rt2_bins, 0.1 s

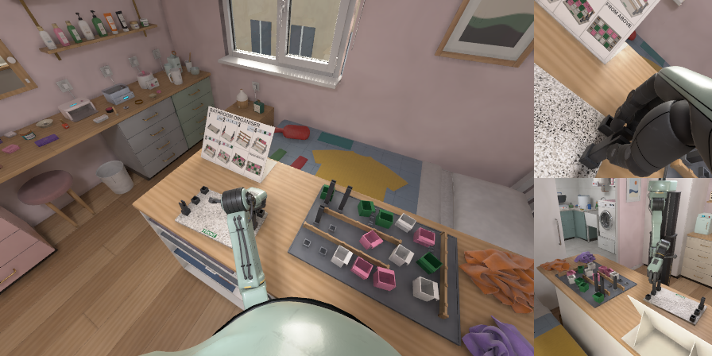R 539 255 127, -1 -1 -100, 100 -3 0, 15, tips 20 37 149, 31 72 149, 8 71 150, -13 51 68. Base. Camera 105 28 843, 64 24 -73, 35 -94 0

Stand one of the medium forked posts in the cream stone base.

0 128 128 128 128 128 128 218 128 127 128 128 129 128 128 129 128 128 128 128 128 128 128
